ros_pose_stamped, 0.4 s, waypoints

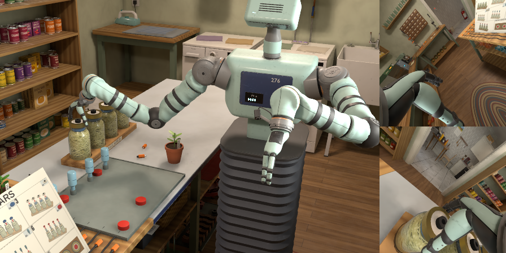R 167 -757 186, -2 0 -100, -24 -97 1, 81, tips 13 -10 103, 18 88 105, 3 89 105. L 555 109 322, 0 0 -100, -100 0 0, 81, tips 13 10 103, 18 -89 104, 3 -90 105. Base. Camera 1640 263 901, -87 -31 -39, -34 94 2
right_pose: {position: {x: 0.1669, y: -0.7570, z: 0.1864}, orientation: {x: 0.992, y: -0.123, z: -0.008, w: 0.002}}
right_gripper: {position: 0.0806}
right_thumb: {thumb_x: 0.0130, thumb_y: -0.0102, thumb_z: 0.1034}
right_index: {index_x: 0.0181, index_y: 0.0884, index_z: 0.1045}
right_middle: {middle_x: 0.0030, middle_y: 0.0894, middle_z: 0.1055}
left_pose: {position: {x: 0.5547, y: 0.1091, z: 0.3219}, orientation: {x: 0.707, y: -0.707, z: -0.001, w: 0.000}}
left_gripper: {position: 0.0806}
left_thumb: {thumb_x: 0.0127, thumb_y: 0.0103, thumb_z: 0.1033}
left_index: {index_x: 0.0178, index_y: -0.0890, index_z: 0.1043}
left_middle: {middle_x: 0.0035, middle_y: -0.0895, middle_z: 0.1053}
base: {forward: 0.0000, left: 0.0000, turn_left: 0.000}

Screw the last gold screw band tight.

right_pose: {position: {x: 0.1650, y: -0.7563, z: 0.1862}, orientation: {x: 0.957, y: 0.292, z: -0.003, w: -0.002}}
right_thumb: {thumb_x: 0.0131, thumb_y: -0.0105, thumb_z: 0.1035}
right_index: {index_x: 0.0181, index_y: 0.0894, index_z: 0.1045}
right_middle: {middle_x: 0.0030, middle_y: 0.0896, middle_z: 0.1054}
left_pose: {position: {x: 0.5546, y: 0.1090, z: 0.3224}, orientation: {x: 0.707, y: -0.707, z: -0.001, w: 0.000}}
base: {forward: -0.0003, left: 0.0000, turn_left: 0.000}
